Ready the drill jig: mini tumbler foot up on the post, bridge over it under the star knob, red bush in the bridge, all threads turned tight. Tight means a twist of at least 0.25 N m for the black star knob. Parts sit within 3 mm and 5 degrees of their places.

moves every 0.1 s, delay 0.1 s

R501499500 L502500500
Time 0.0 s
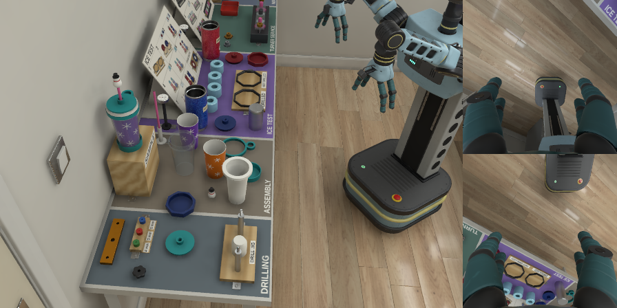C545 R602741656500600500550500413112t519434631i519566631m481566631r481434631e631710722 L616731539500600500450500587112t519566631i519434631m481434631r481566631e681712558

R501497500 L502498500e499499501
R502491500e499491499 L502492500e500492500
R502482500e499482499 L503483500e501483498
R502473499e500475498 L503473500e495479507
R502466500e500470497 L503466500e494475510
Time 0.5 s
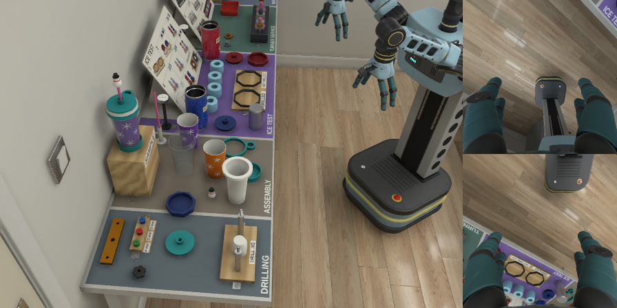C545 R602738656500600500550500413112t519434631i519566631m481566631r481434631e630708723 L616728539500600500450500587112t519566631i519434631m481434631r481566631e681709559

R501464500e500468497 L502465501e494473509
R501465500e500468498 L502466501e497471505
R501468500e500468498 L502468500e499471502
R502469499e500469499 L502469499e500470500
R502472499e499470500 L502472499e500471498
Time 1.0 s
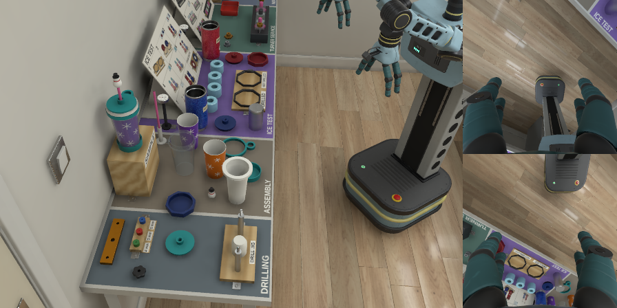C545 R602723656500600500550500413112t519434631i519566631m481566631r481434631e631693722 L616713539500600500450500587112t519566631i519434631m481434631r481566631e680695561

R502479500e499475500 L502479500e506472489
hold
hold
hold
hold
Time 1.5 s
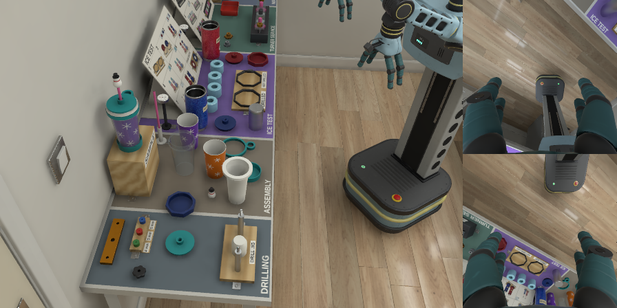C545 R602718656500600500550500413112t519434631i519566631m481566631r481434631e630687723 L616708539500600500450500587112t519566631i519434631m481434631r481566631e681688558

hold
hold
B505501502
B513502505
B521503508
B528504511
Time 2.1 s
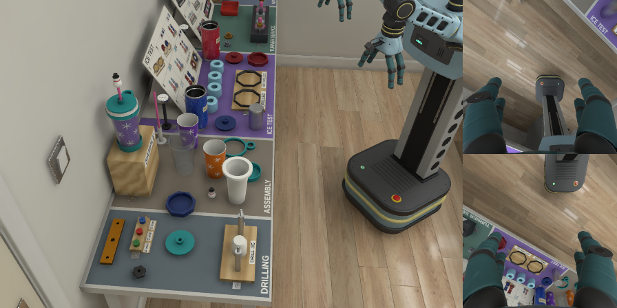C545 R600718653500600500551500414112t519434631i519566631m481566631r481434631e626687718 L615708537500600500449500586112t519566631i519434631m481434631r481566631e678688555

B535505513
R501499499 B541506515
B546507517
B550508519
B553509521
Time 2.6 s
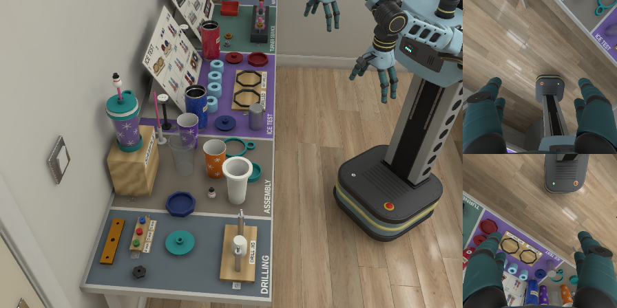C545 R582718632500600500555500417112t519434631i519566631m481566631r481434631e604687698 L604708517500600500445500583112t519566631i519434631m481434631r481566631e666688538

B556509522
B557509522
B557509522
B555509521
B553509520
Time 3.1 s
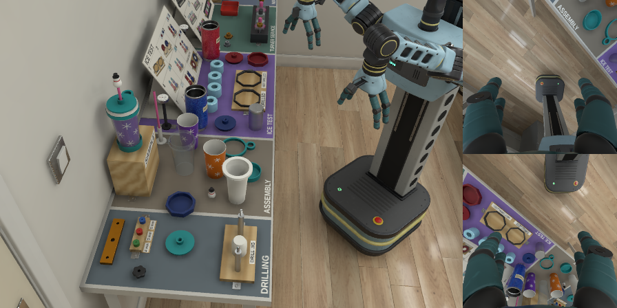C545 R560718601500600500562500422112t519434631i519566631m481566631r481434631e576687669 L591708488500600500438500578112t519566631i519434631m481434631r481566631e652688514

B549508519
B545507517
B539506515
B533505512
B526504510
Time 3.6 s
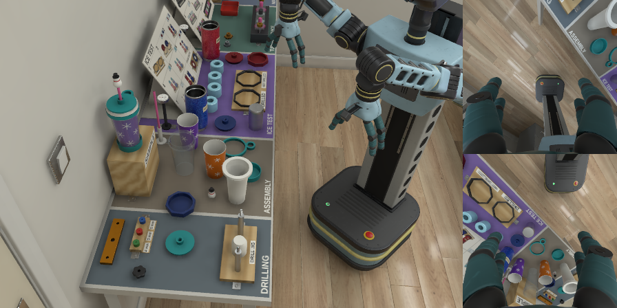C545 R545718577500600500567500425112t519434631i519566631m481566631r481434631e560687649 L583708466500600500433500575112t519566631i519434631m481434631r481566631e643688498

B518503507
B510502504
hold
hold
hold
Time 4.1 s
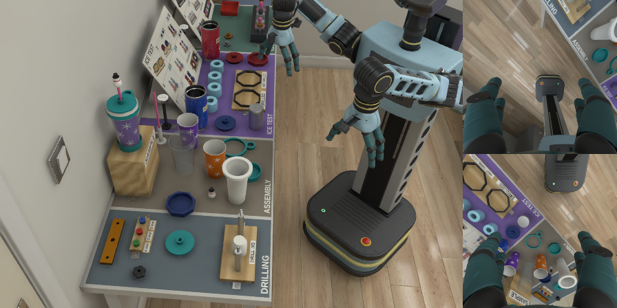C545 R541718568500600500568500427112t519434631i519566631m481566631r481434631e554687640 L580708457500600500432500573112t519566631i519434631m481434631r481566631e640688491

hold
hold
hold
hold
hold
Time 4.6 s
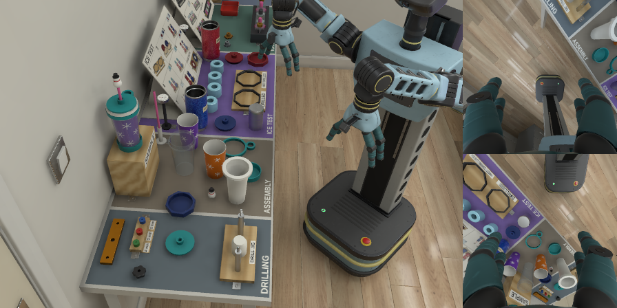C545 R540718568500600500568500427112t519434631i519566631m481566631r481434631e553687640 L580708458500600500432500573112t519566631i519434631m481434631r481566631e640688491

R498510502500495500500t500509500i500491500m500491500r500509500
R494523504500489500500t500512500i500488500m500488500r500512500e489519504
R488539507500482500500t500511500i500489500m500489500r500511500
R484550509500476500500t500511499i500490499m500490499r500510499
R481558511500472500500t500511500i500489500m500489500r500511500
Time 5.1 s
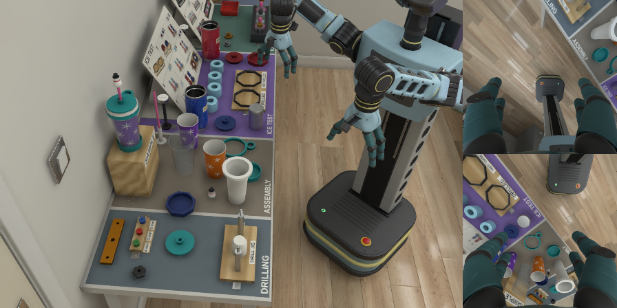C545 R539724569500600500575500434094t519445631i519555632m481555632r481445632e551691641 L581708458500600500432500573112t519566631i519434631m481434631r481566631e640688491

R480563512500470501500t500510500i500489500m500489500r500511500
R480563512500470501500i500491500m500491500r500509500
R481562511499470501500i500497500m500497500r500503500
R482555510500473501500t500507500i500490500m500490500r500510500
R485548509500477501500t500500499i500499500m500499500r500501500
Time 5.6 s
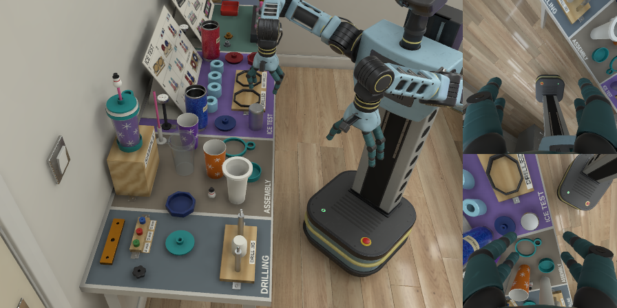C545 R529751574501600500596499473068t519458631i519542631m481542631r481458631e548708648 L580708458500600500432500573112t519566631i519434631m481434631r481566631e640688491

R488537508500484501500t500499500i500501500m500501500r500499500e498521505
R491528506500490501500t500497500
R495517504
hold
hold
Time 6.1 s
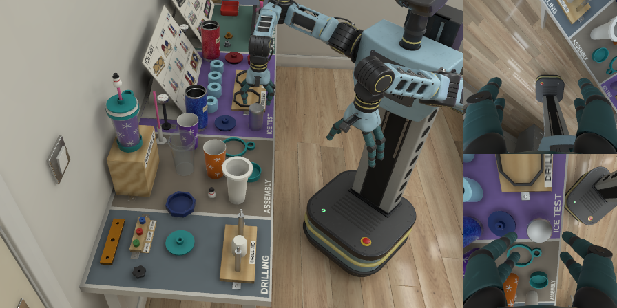C545 R525764576500600500600500491067t519458631i519542631m481542631r481458631e547714649 L580708458500600500432500573112t519566631i519434631m481434631r481566631e640688491

hold
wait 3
R502498500
hold
hold
R502499500
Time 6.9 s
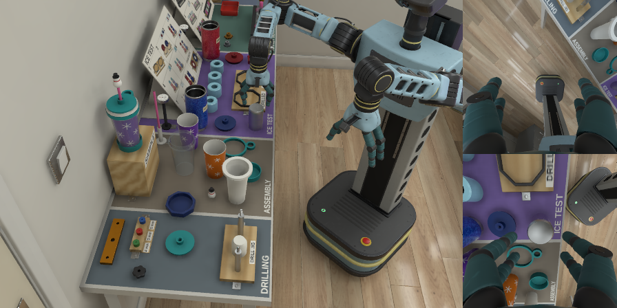C545 R525764576500600500600500491067t519458631i519542631m481542631r481458631e547714650 L580708458500600500432500573112t519566631i519434631m481434631r481566631e640688491

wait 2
R503512502t500503500i500496500m500496500r500504500
R503525504t500511499i500484498m500484498r500516498
R503535505t500505500i500494500m500494500r500506500
R503538505t500499500i500502500m500502500r500498500
R503534503
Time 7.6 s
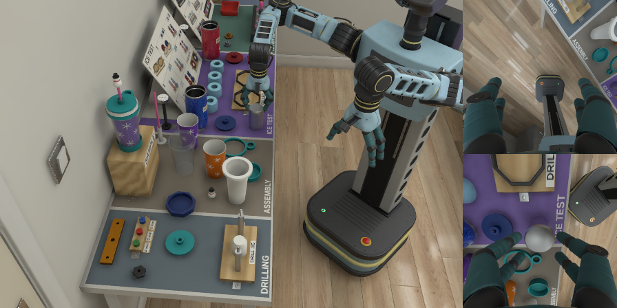C545 R525772577500600500600500491052t519465631i519533631m481533631r481467631e548716650 L581708458500600500432500573112t519566631i519434631m481434631r481566631e640688491

R503527502
R502516501499500500500m500502500r500498500
hold
hold
R501500500
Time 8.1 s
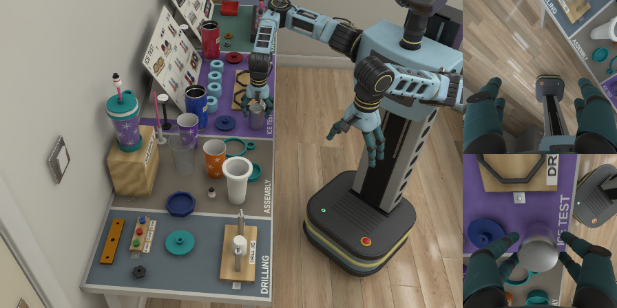C545 R526781578500600500600500491061t519461631i519539631m481539631r481461631e548718651 L580708458500600500432500573112t519566631i519434631m481434631r481566631e640688491

hold
hold
Rt500512500i500488500m500488500r500512500
hold
Rt500512500i500488500m500488500r500512500
Rt500502499i500496499m500496499r500504499
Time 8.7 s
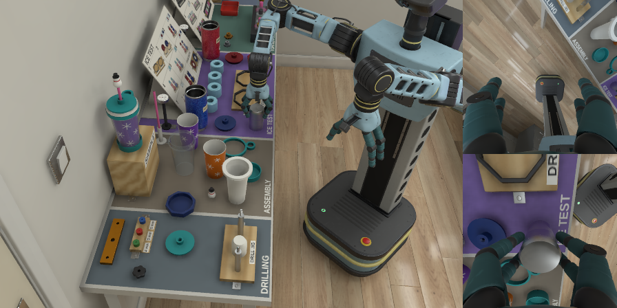C545 R526781578500600500600500491042t519472631i519529632m481530632r481471631e548718651 L580708458500600500432500573112t519566631i519434631m481434631r481566631e640688491

Rt500509497i500486496m500485496r500514496
Rt500517495i500474491m500473491r500525491
Rt500521493i500469487m500468487r500531487
Ri500470488m500469488r500530488
R501493500
R501482500
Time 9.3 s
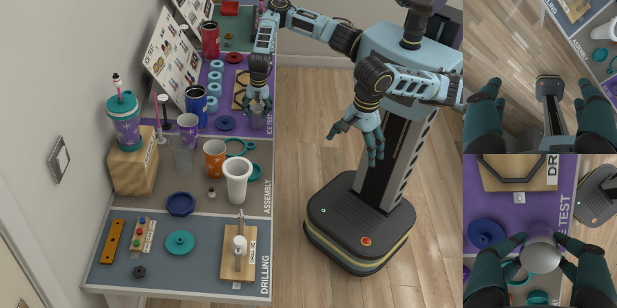C545 R526781578500600500600500491037t519474630i519527630m481527631r481473630e548718651 L580708458500600500432500573112t519566631i519434631m481434631r481566631e640688491

R501467500
R502453500
R502443500
R502436500
R502436500
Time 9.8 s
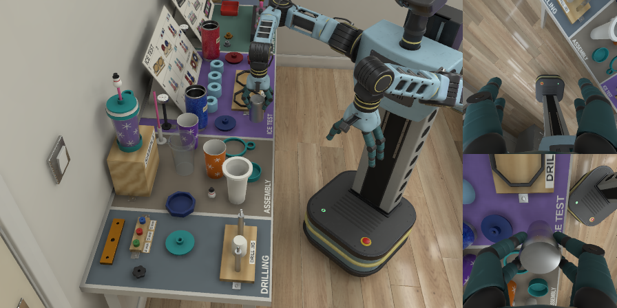C545 R525766578500600499600500491037t519474630i519527630m481527631r481473630e548716651 L580708458500600500432500573112t519566631i519434631m481434631r481566631e640688491

R502440500
R502448500
R502457500
R502469500
hold
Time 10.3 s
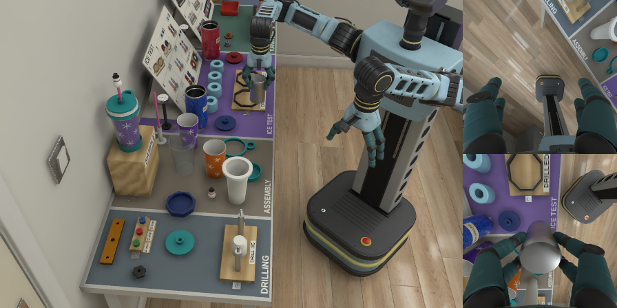C545 R525745578500600499600500491037t519474630i519527630m481527631r481473630e547710649 L580708458500600500432500573112t519566631i519434631m481434631r481566631e640688491

R501491500
hold
hold
R502499500
hold
B503500501
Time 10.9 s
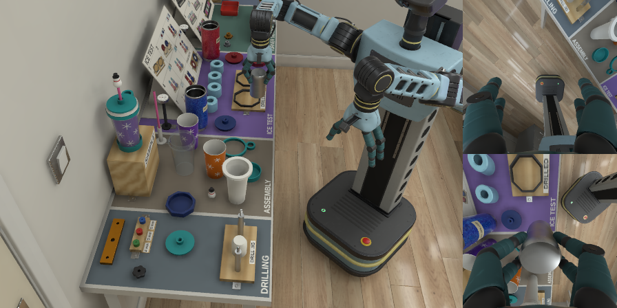C545 R525742578500600500600500491037t519474630i519527630m481527631r481473630e547709648 L580708458500600500432500573112t519566631i519434631m481434631r481566631e640688491

B509500504
B517500507
B524500510
B530500512
B535500515
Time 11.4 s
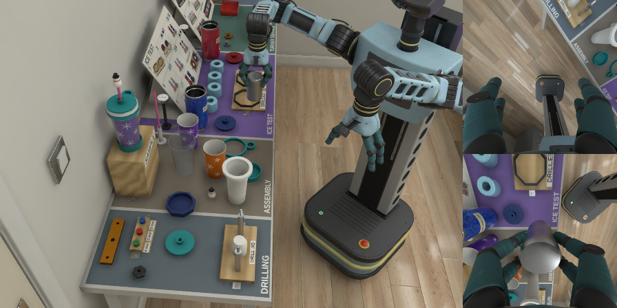C545 R521742571500600500600500493037t519474630i519527630m481527631r481473630e541709641 L579708452500600500430500572112t519566631i519434631m481434631r481566631e637688486

B540500517
B545500519
B549500520
B553500522
B556500523
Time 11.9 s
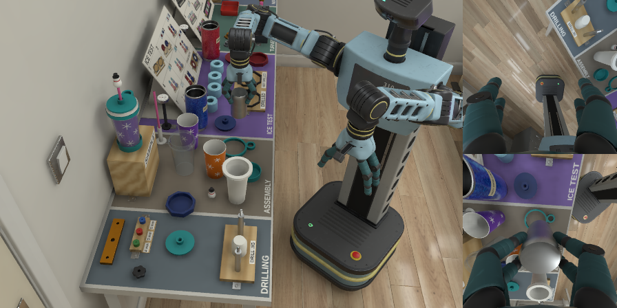C545 R506742547500600500600500499037t519474630i519527630m481527631r481473630e522709618 L571708432500600500426500567112t519566631i519434631m481434631r481566631e627688470

B558500524
B558501524
L503500501 B558501525
B558500524
B557500524
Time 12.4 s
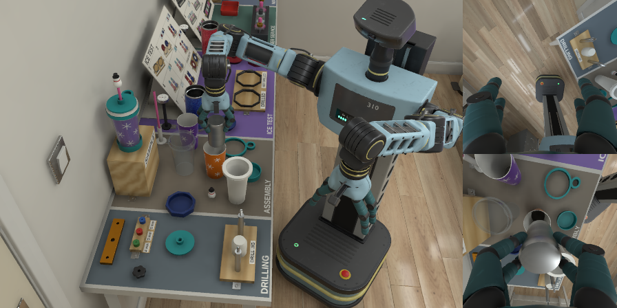C545 R486742508500600500600500509037t519474630i519527630m481527631r481473630e493709577 L562708399500600500420500559112t519566631i519434631m481434631r481566631e614688441

B555500523
B552500522
B548500520
B544501518
Rt499518494i501470488m501470487r501530488 B539500516
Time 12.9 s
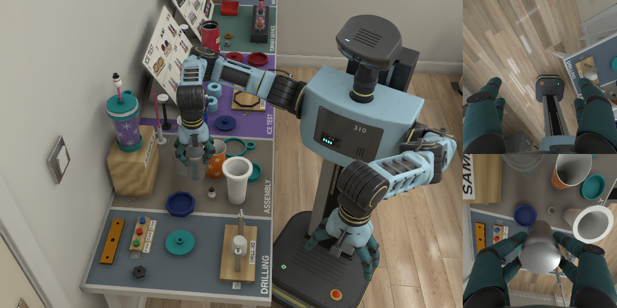C545 R474742477500600500599500517037t519474630i519527630m481527631r481473630e477710551 L557708375500600500415500553112t519566631i519434631m481434631r481566631e607688422

Ri501470488m501470487r501530488 B533500514
Ri501470489m501470488r501530489 B527500511
Ri501470489m501470488r501530489 B520500508
Ri501470489m501470488r501530489 B514500506
Ri501470489m501470488r501530489 B507500503
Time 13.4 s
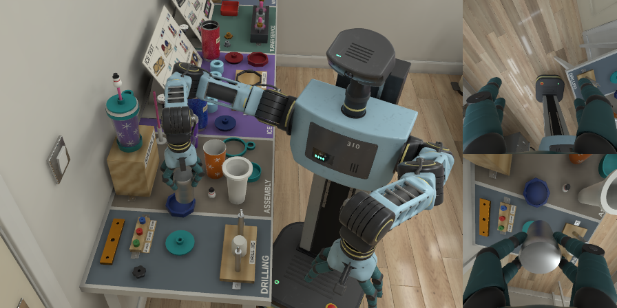C545 R467742456500600500598500522037t519474630i519527630m481527631r481473630e466710529 L555708358500600500413500549112t519566631i519434631m481434631r481566631e603688407

Ri501470489m501470488r501530489
Ri501470489m501470488r501530489
Ri501470488m501470487r501530488
Ri501470488m501470487r501530488
Ri501470489m501470488r501530489
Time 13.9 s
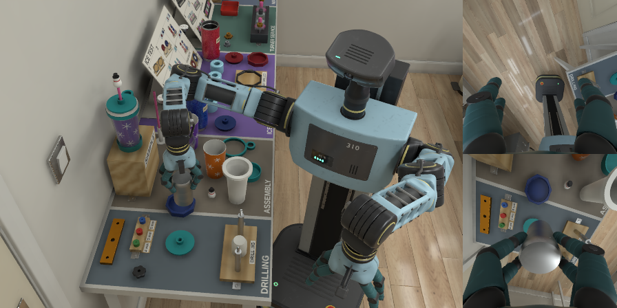C545 R467742455500600500598500522037t519474630i519527630m481527631r481473630e466710528 L556708357500600500413500549112t519566631i519434631m481434631r481566631e602688407

Ri501470489m501470488r501530489
Ri501470489m501470488r501530489
Ri501470488m501470487r501530488
Ri501470488m501470487r501530488
Ri502470489m502470488r502530489
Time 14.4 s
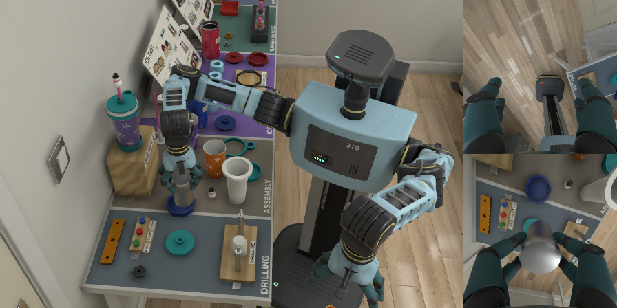C545 R466742455500600500598500522037t519474630i519527630m481527631r481473631e466710528 L556708357500600500413500549112t519566631i519434631m481434631r481566631e602688407

Ri502470489m502470488r502530489
Ri502470488m502470487r502530488
Ri502470488m502470487r502530488
R503500499t499518495i502470489m502470488r502530489
R510506494500502500500i502470489m502470488r502530489
R519512487500505500500i502470488m502470487r502530488
R530521479500508500500i502470488m502470488r502530488
R538527473500511500500i502470488m502470488r502530488
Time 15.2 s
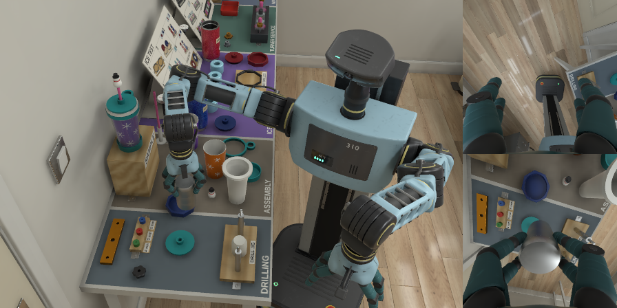C545 R471745452500600500598500518037t519474630i519527630m481527630r481473631e466709526 L556708357500600500413500549112t519566631i519434631m481434631r481566631e602688407

R546531469500513500500i502471488m502470488r502530488
R551530467500513500500i502471488m502470488r502530488
R556525469499513500500i502471488m502470488r502530488e504484459
R558518473499513500500i502471489m502470488r502530488e507481459
R555510480499512499500i502471489m502470488r502530488
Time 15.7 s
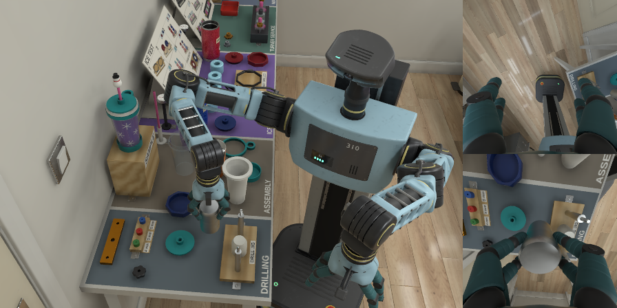C545 R490756439499600501600501500037t519474630i519527630m481527631r481473631e466703511 L556708357500600500413500549112t519566631i519434631m481434631r481566631e602688407

R549505485499510499500i502471489m502470488r502530488
R539503490i502471489m502470488r502530488
R528503493i502471489m502470488r502530488
R517502496i502471489m502470488r502530488
Ri502471489m502470488r502530488
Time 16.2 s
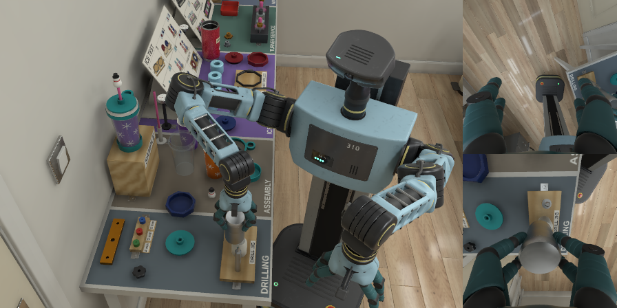C545 R505758434500600500600501491037t519474630i519527630m481527631r481473631e469699501 L556708357500600500413500549112t519566631i519434631m481434631r481566631e602688407

Ri502471489m502470488r502530488
Ri502471489m502470488r502530488
Ri502471489m502470488r502530488
Ri502471489m502470488r502530488
R503502502i502471489m502470488r502530488
R505505503i502471489m502470488r502530488
R506511504i502471489m502470488r502530488
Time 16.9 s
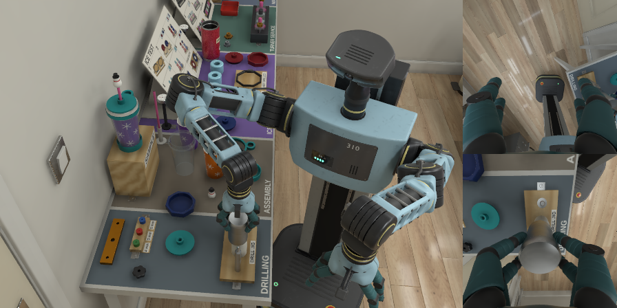C545 R506759434500600500600500491037t519474630i519527630m481527631r481473631e469699501 L556708357500600500413500549112t519566631i519434631m481434631r481566631e602688407

R505517503i502471489m502470488r502530488
R503521502i502471489m502470488r502530488
R502523501i502471489m502470488r502530488
R501524501i502471489m502470488r502530488
R501524501i502471489m502470488r502530488
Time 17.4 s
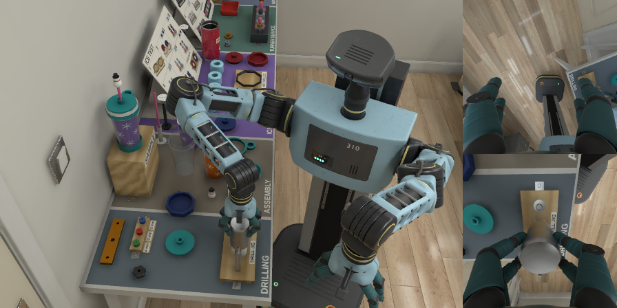C545 R507768434500600500600500491037t519474630i519527630m481527631r481473631e468702500 L556708357500600500413500549112t519566631i519434631m481434631r481566631e602688407

R501524501i502471489m502470488r502530488
R501521501i502471489m502470488r502530488
R501518501i502471489m502470488r502530488
R501514501i502471489m502470488r502530488
R501509501i502471489m502470488r502530488
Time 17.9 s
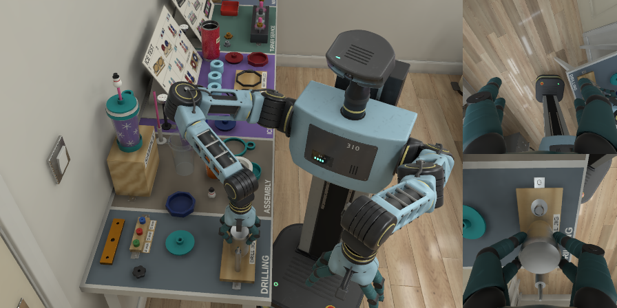C545 R507776435500600500600500491037t519474630i519527630m481527631r481473631e467705498 L556708357500600500413500549112t519566631i519434631m481434631r481566631e602688407

Ri502471489m502470488r502530488
R501501500i502471489m502470488r502530488
Ri502471489m502470488r502530488
Ri502471489m502470488r502530488
Ri502471489m502470488r502530488
Rt499513497i502479494m502478493r502522493
Rt500504500i500494499m500493499r500507499
Rt500499500i500501500m500501500r500499500
